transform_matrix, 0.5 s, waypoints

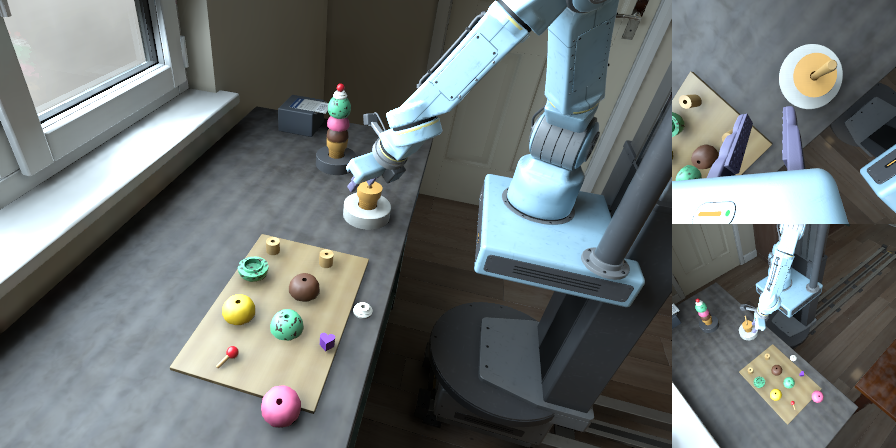R 439 202 895, 40 -30 -87, -59 -81 0, 37. Camera 302 1021 1398, 19 -78 -60, -96 -28 6
matrix: 0.702 -0.591 0.397 0.439 -0.512 -0.807 -0.295 0.202 0.495 0.004 -0.869 0.895; gripper: 0.037

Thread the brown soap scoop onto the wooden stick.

matrix: 0.875 0.034 0.483 0.471 0.030 -0.999 0.016 0.291 0.483 0.000 -0.876 0.875; gripper: 0.057
